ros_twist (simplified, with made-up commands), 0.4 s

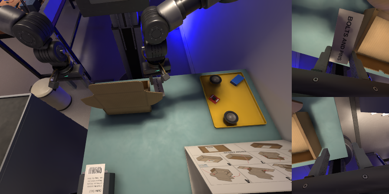R 489 -173 996, 0 0 -100, 1 -100 0, 50. L 477 185 970, -1 1 -100, 13 -99 -1, 39. Base. Camera 871 170 1522, -49 -6 -87, 3 100 -9

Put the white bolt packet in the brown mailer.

right_twist: {linear: {x: 0.000, y: 0.000, z: 0.000}, angular: {x: 0.01, y: 0.00, z: 0.00}}
right_gripper: {position: 0.050}
left_twist: {linear: {x: 0.001, y: -0.276, z: -0.016}, angular: {x: 0.00, y: 0.00, z: -0.23}}
left_gripper: {position: 0.000}
cmd_vel: {linear: {x: 0.000, y: 0.000}, angular: {z: 0.000}}
